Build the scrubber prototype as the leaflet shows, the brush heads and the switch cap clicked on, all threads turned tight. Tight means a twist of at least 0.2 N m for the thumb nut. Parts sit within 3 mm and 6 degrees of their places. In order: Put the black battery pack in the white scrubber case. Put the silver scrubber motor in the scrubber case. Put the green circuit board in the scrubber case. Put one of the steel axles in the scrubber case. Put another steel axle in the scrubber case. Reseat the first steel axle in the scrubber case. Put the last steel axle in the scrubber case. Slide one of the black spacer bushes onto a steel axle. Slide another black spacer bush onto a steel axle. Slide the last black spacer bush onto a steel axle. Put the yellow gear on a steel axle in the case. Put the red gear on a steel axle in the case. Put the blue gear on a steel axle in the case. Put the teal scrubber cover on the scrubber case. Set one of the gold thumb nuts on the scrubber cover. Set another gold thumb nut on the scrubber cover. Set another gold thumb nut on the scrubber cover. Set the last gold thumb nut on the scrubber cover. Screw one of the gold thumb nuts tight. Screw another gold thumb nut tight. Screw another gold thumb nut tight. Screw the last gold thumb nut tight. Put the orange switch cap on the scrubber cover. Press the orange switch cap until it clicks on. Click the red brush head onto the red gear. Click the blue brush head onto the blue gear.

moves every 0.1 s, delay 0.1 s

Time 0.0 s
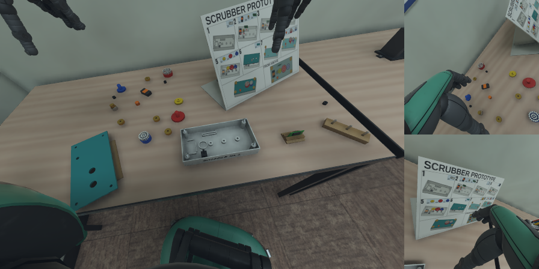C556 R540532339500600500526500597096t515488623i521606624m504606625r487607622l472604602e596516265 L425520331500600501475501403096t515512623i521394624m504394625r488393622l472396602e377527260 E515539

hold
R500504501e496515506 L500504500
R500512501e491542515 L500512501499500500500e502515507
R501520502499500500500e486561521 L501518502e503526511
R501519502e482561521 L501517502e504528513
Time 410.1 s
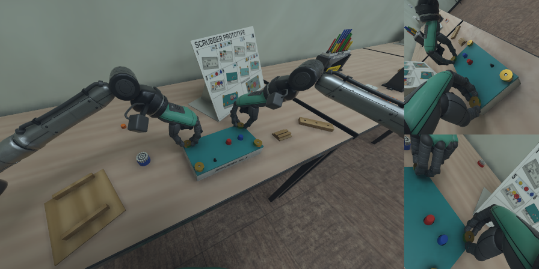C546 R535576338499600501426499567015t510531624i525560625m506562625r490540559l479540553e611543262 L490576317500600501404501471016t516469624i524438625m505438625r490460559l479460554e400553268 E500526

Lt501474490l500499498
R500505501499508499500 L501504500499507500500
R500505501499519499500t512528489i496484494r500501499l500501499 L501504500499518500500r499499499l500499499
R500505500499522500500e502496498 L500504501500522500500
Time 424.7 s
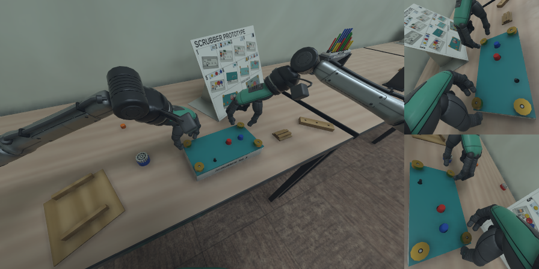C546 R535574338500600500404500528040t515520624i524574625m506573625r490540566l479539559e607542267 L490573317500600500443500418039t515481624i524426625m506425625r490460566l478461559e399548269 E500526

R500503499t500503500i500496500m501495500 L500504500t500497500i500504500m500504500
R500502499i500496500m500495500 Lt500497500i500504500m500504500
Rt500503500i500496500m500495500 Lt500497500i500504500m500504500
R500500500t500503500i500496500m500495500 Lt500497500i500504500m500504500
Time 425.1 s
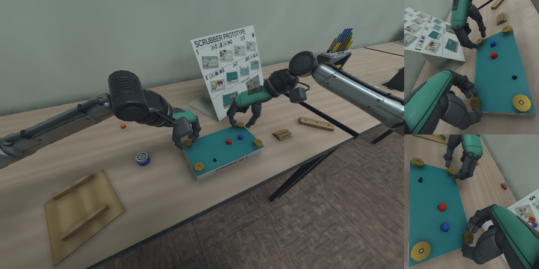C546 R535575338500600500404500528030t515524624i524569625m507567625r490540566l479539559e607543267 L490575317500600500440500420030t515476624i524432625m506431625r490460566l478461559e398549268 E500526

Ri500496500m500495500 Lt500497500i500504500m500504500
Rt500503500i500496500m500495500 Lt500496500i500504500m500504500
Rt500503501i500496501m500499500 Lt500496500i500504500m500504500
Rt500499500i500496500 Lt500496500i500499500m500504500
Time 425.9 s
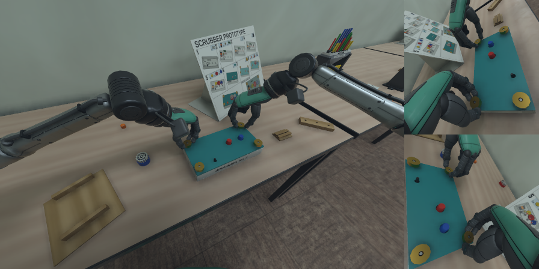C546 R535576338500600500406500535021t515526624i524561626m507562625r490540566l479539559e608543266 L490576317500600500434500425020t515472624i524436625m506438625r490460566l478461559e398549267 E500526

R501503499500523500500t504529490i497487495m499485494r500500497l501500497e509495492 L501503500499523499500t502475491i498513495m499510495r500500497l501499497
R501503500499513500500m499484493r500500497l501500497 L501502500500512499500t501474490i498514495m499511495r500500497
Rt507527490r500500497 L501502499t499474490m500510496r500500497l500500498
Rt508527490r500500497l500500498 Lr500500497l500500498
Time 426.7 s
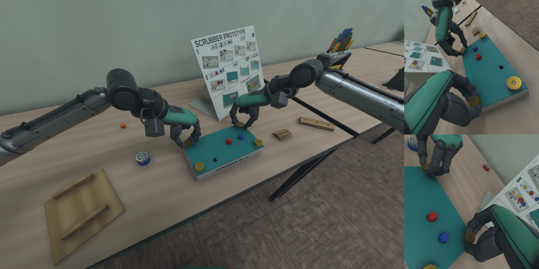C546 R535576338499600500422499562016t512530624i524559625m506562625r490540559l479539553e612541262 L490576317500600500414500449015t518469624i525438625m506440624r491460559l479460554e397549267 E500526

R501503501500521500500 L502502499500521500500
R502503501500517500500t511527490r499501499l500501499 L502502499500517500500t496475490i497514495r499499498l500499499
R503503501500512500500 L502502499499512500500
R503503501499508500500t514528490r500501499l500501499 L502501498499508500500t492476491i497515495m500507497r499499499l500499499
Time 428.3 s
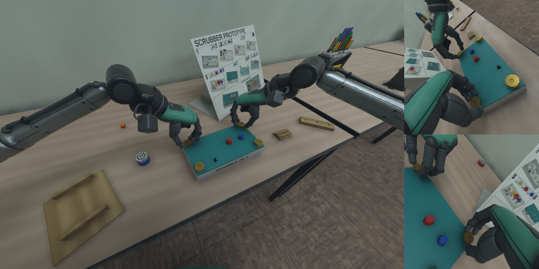C546 R535574338500600500424500565022t509527624i525562625m505565625r490543556l478541551e611541262 L490574317500600500412500452021t522472624i524433626m504438624r490458556l478458551e397548267 E500526

R500492500500493500500t505493501i499512501m501508500r500498504l501498506 L500492500500493500500t495508500m501490501l501502506
Ri499505501r500499505l501499504 Ll500501503
Rt502499500l500500502 Lt498501500r500500502l500500503
Rr500500504l500500502 Lm501499500r500500502l500500502
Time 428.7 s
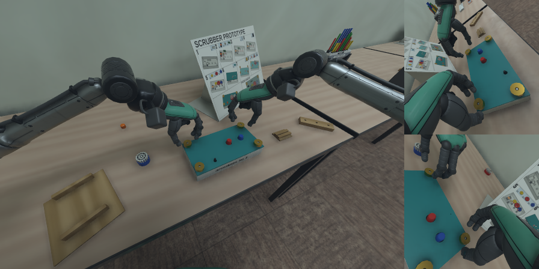C546 R535572338500600500417500556042t514518625i524576625m506575625r490540562l479539556e611539264 L490571317500600500418500443041t517481624i524425626m506425625r490460562l478460556e398547268 E500526

Rt501500500 Lt499500500r500500502
R500491499r500500502l501499502 L494497502500501500500t499501500i500498500m500498500r500500502
R500476500 L483492507500502500500r500500502l501500501
R500466500l500500501 L467490515500504500500m500499500r500500502
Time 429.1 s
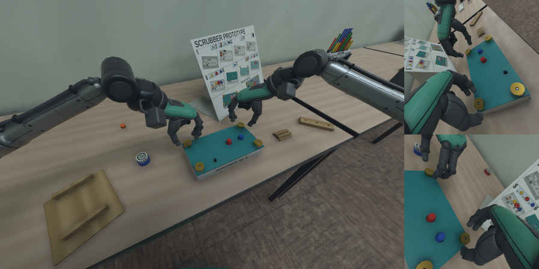C546 R535571338500600500417500556043t515518625i524575626m506575625r490540565l479539558e610539264 L489571318500600500418500443042t516482624i524425626m506424625r490460564l478460558e397547268 E500526

R500466500 L452495522500506500500l500501501e481492482
R499476500 L442500526500508500500t500501500l500501501
R500489500 L439501528500508500500
R500497500 L439501528500508500500
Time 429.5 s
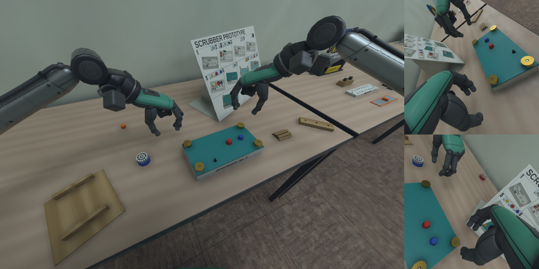C546 R535558338500600500417500556043t515518625i524575626m506575625r490540566l478539559e609535266 L471569326500600500413500450044t515483624i524423626m506423625r490460566l478461559e390544261 E500526

L440501528501508500500
L440501527501508500500
L439501528500508501500
L444507526500508501500e506495510
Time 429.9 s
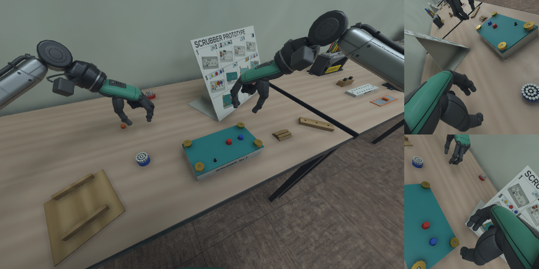C546 R535557338500600500417500556043t515518625i524575626m506575625r490540566l478539559e609535266 L446569338501600500408501460045t515483624i524423626m506423625r490460566l478461560e388544258 E500526

L454518521501506500500
L468525514501504501500
L483524507
L495518503500501501500
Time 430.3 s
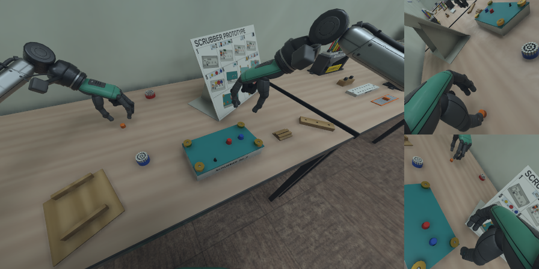C547 R535557338500600500417500556043t515518625i524575626m506575625r490540566l478539559e609535266 L426575347501600500405501469045t515483624i524423626m506423625r490460566l479461560e391543261 E500526

L499511501
L500506500
hold
hold
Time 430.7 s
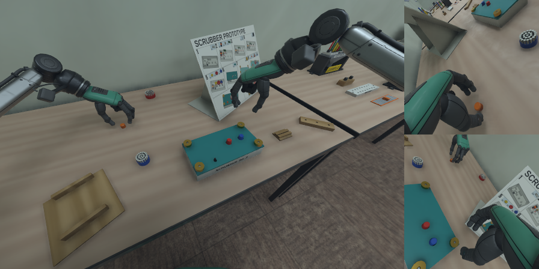C546 R535557338500600500417500556043t515518625i524575626m506575625r490540566l478539559e609535266 L424581347500600500405500469045t515483624i524423626m506423625r490460566l478461560e391545262 E500526

hold
hold
L498504501t500497500i500504500m500503500
L496509503t500495500i500506500m500505500
L496510502t500495500i500506500m500505500
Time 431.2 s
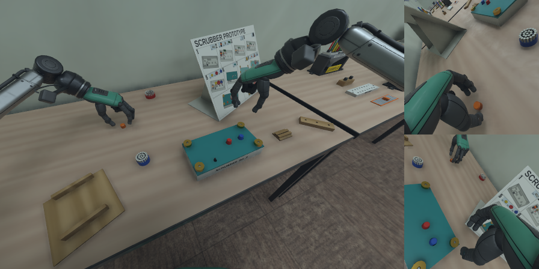C546 R535557338500600500417500556043t515518625i524575626m506575625r490540566l478539559e609535266 L424583348500600500405500469041t515482624i524426626m506425625r490460566l479461560e391545262 E500526

L498508501t500495500i500506500m500505500
L500505500t500496500i500506500m500505500
Lt500496500i500506500m500505500
Lt500496500i500506500m500505500
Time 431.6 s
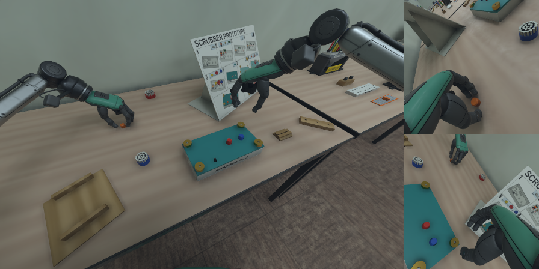C546 R535557338500600500417500556043t515518625i524575626m506575625r490540566l478539559e609535266 L423586348500600500405500469028t515476624i524434626m506432625r490460566l479461560e392547262 E500526

Lt500496500i500506500m500505500
L500500500t500495500i500507500m500505500
Lt499495500i500507500m500505500
Lt499495500i499507500m500505500
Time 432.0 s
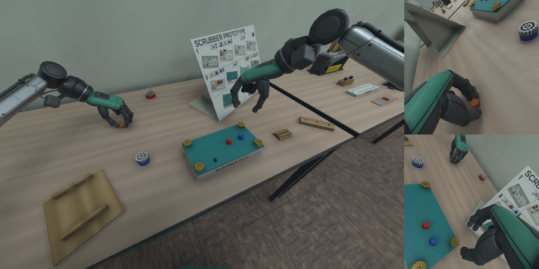C546 R535557338500600500417500556043t515518625i524575626m506575625r490540566l478539559e609535266 L423586348500600500405500469016t515471625i524441626m506438625r490460566l479461560e392547262 E500526

Lt500500499i499502499m500505500
L500497499t501500500m500505500
L502483498500501500500m500505500
L507468496500503500500t500497499i500502499m500500499
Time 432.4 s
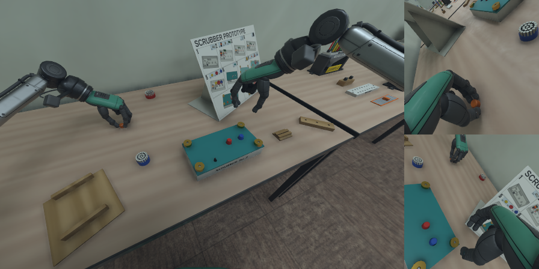C546 R535557338500600500417500556043t515518625i524575626m506575625r490540566l478539559e609535266 L423585348500600500405500469013t515472625i524444625m506444626r490460566l479461560e392547262 E500526

L522461489500507500500t500493498i500504499m500500499r500500498l500500498
L539465480500513500500r500500497l501500497e501490503
L551477474500518500500m500502499r500500497
L557491470500520500500m500503499r500499498l501499498
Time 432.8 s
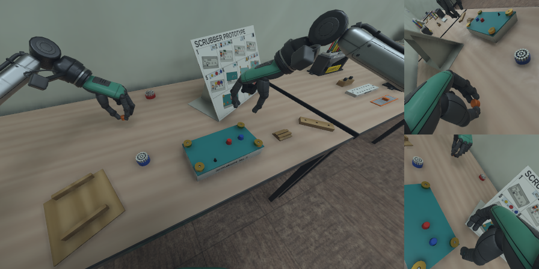C546 R535557338500600500417500556043t515518625i524575626m506575625r490540566l478539559e609535266 L435571343500600501402500483011t514470624i524444625m506443625r490460564l479461557e392543263 E500526

L560500469499520500500r500499498l500499498
R500500500 L559500469499520500500r500499498
L560500469499521499500t501494499r500499498e516505514
L560500469500521499500l500500499e519504517
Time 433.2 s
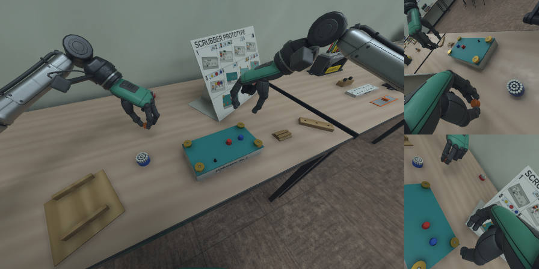C546 R535558338500600500417500556043t515518625i524575626m506575625r490540566l478539559e609535266 L459570330499600500401499512011t514470624i524445625m506443625r490459561l479460555e396546267 E500526

L560499469500521499500e524504519
L560500469499520500500
L559499469499520500500
L558500469500520499500
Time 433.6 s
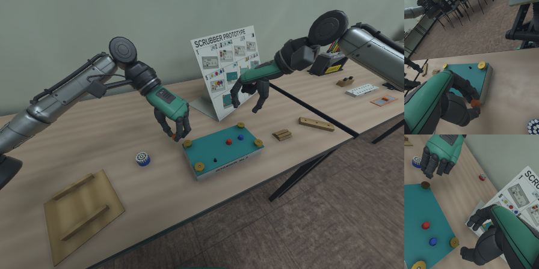C546 R535557338500600500417500556043t515518625i524575626m506575625r490540566l478539559e609535266 L485570317499600500409499541011t515470624i524444625m506443625r490459560l479460555e406547275 E500526

L555499472500519499500
L549500475500517500500e537499516
L536502481500512500500e527498511
L522503488500507499500
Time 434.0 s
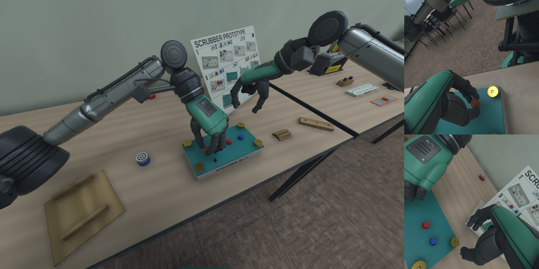C546 R535557338500600500417500556043t515518625i524575626m506575625r490540566l478539559e609535266 L507570305499600500423499564011t515470624i524444625m506443625r490459560l479460555e422548282 E500526

L510505495500503499500
L503505499
L500504500
hold
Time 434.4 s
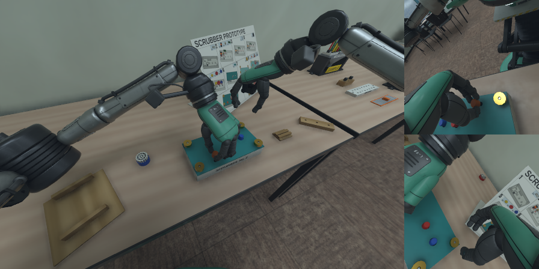C546 R535557338500600500417500556043t515518625i524575626m506575625r490540566l478539559e609535266 L511572303500600500426500567011t515470624i524444625m506443625r490459560l479460555e427549284 E500526

hold
hold
L500500498
L501501497
L501502498
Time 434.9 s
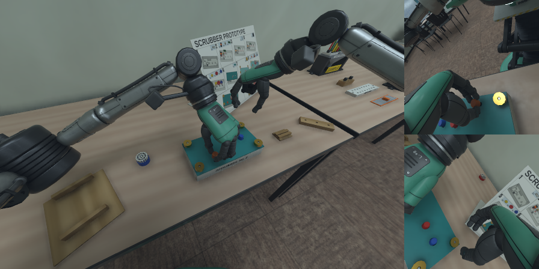C546 R535557338500600500417500556043t515518625i524575626m506575625r490540566l478539559e609535266 L511572303500600500426500567011t515470624i524444625m506443625r490459560l479460555e426549284 E500526

L500502499
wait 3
L500500500
hold
L501501500
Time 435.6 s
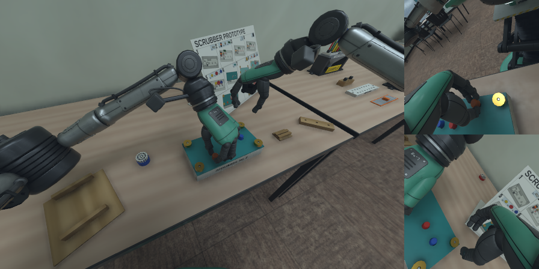C546 R535557338500600500417500556043t515518625i524575626m506575625r490540566l478539559e609535266 L511573302500600500426500567011t515470624i524444625m506443625r490459560l479460555e426549283 E500526

L501502500
L500503500
hold
L500501499
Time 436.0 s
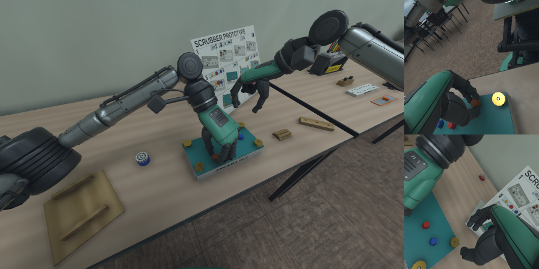C546 R535557338500600500417500556043t515518625i524575626m506575625r490540566l478539559e609535266 L511574303500600500426500567011t515470624i524444625m506443625r490459560l479460555e426550283 E500526

L500501499
L500502500
L500502500
L500502500
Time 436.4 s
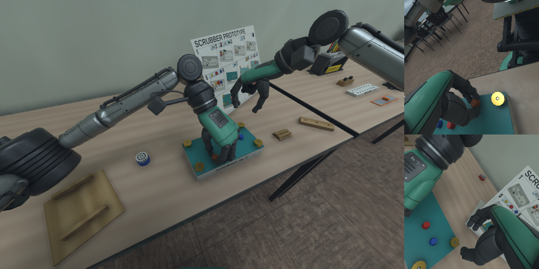C546 R535557338500600500417500556043t515518625i524575626m506575625r490540566l478539559e609535266 L511575302500600500426500567011t515470624i524444625m506443625r490459560l479460555e426550283 E500526

hold
L500500500
hold
Lt501496499
Lt500499500i500501500m500501500
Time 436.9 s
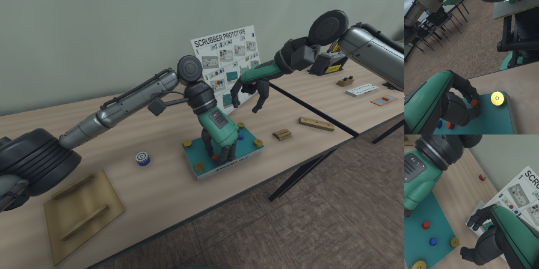C546 R535557338500600500417500556043t515518625i524575626m506575625r490540566l478539559e609535266 L511575302500600500426500567011t515470624i524444625m506443625r490459560l479460555e426550283 E500526

Lt500501500i500499500m500499500
Lt500501500i500499500m500498500
Lt500502500i500498500m500498500
Lt500502500i500497500m500497500
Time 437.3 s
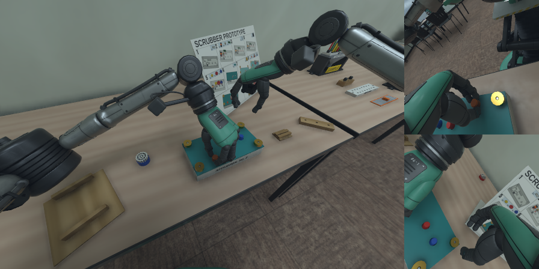C546 R535557338500600500417500556043t515518625i524575626m506575625r490540566l478539559e609535266 L511575302500600500426500567013t515471625i525443626m506442625r490459560l479460555e426550283 E500526

L500499500t500505500i500493500m500493500r500500501l500500501
Lt500504500i499491500m500492500r500501503l500500502
Lt500501500r500502503
Lt500498500r500501503l500500502
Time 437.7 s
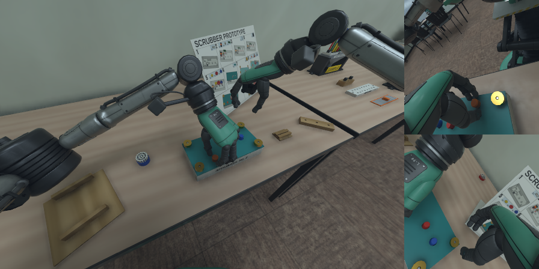C546 R535557338500600500417500556043t515518625i524575626m506575625r490540566l478539559e609535266 L511575303500600500426500567024t515476625i524436626m507435625r490459561l478460556e426550283 E500526

hold
Lr500500502l500500502
L500498499
L500497499
L499495501l501501501
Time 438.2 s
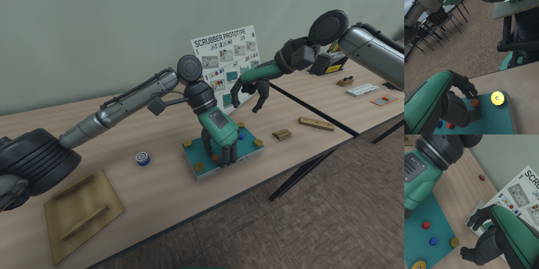C546 R535557338500600500417500556043t515518625i524575626m506575625r490540566l478539559e609535266 L511575302500600500426500567026t515474625i524433626m507433625r490460565l478460558e426550283 E500526

L496491507
L494489512
L493495512
L495505509
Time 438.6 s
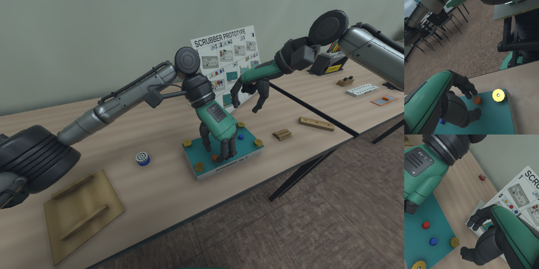C546 R535557338500600500417500556043t515518625i524575626m506575625r490540566l478539559e609535266 L510572305500600500426500567026t515474625i524433626m507433625r490460566l479461559e427549284 E500526

L497510505
L499512503
L499515502
L499517502i499502500
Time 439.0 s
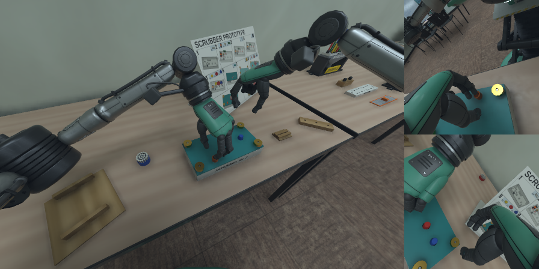C546 R535557338500600500417500556043t515518625i524575626m506575625r490540566l478539559e609535266 L509573308501600500426501567026t515474625i524431625m507433625r490460566l479461559e427549284 E500526

L498518503
hold
hold
hold
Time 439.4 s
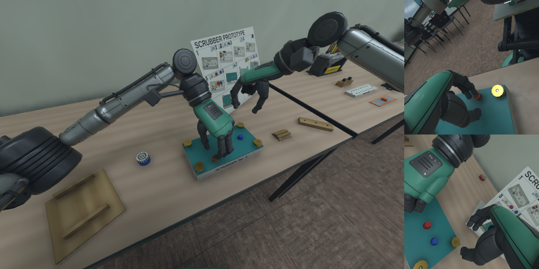C546 R535557338500600500417500556043t515518625i524575626m506575625r490540566l478539559e609535267 L509573308502600498426503567026t515474625i524433624m507433625r490460566l479461559e427550284 E500526

L498512504
L498506504
L498500503i499501502
L499494502
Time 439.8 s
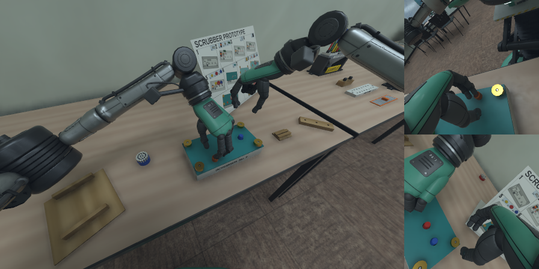C546 R535557338500600500417500556043t515518625i524575626m506575625r490540566l478539559e609535266 L509572308501600498426502567027t515474625i524431625m507433625r490460566l479461559e427549284 E500526

L500491501502500501500e500490502
L501489500i500501499
L500492499
Li501499499
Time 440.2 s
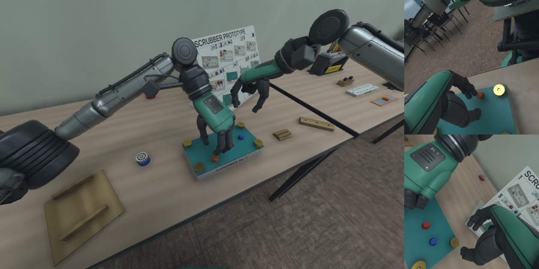C546 R535557338500600500417500556043t515518625i524575626m506575625r490540566l478539559e609535266 L508569308500600500426500567025t515474625i523434626m507433625r490460566l479461559e427547284 E500526

hold
hold
Lt500502500i500498500m500498500
Lt500508500i500492500m500492500
Lt500513500i500487500m500487500
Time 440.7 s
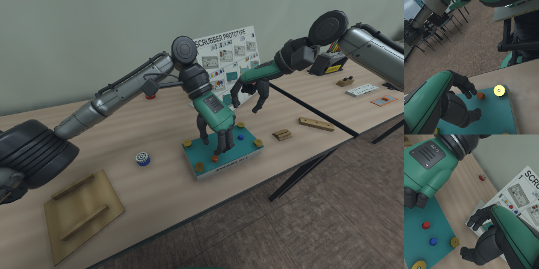C546 R535557338500600500417500556043t515518625i524575626m506575625r490540566l478539559e609535266 L508569308500600500426500567028t515475625i524431625m507431625r490460566l479461559e427546284 E500526

Lt500516500i500484500m500484500
Lt500517500i500483500m500483500
Lt500513500i500488500m500488500
L500500500
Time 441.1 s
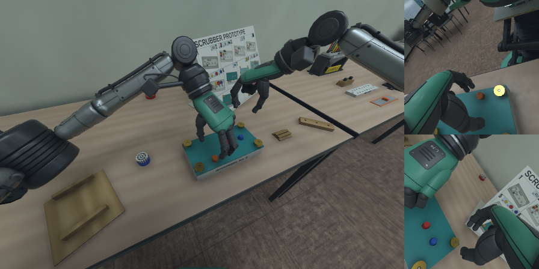C546 R535557338500600500417500556043t515518625i524575626m506575625r490540566l478539559e609535266 L508569308500600500426500567068t515494625i524411626m507411626r490460566l479461559e427546284 E500526

hold
hold
hold
B502499500
B507498500
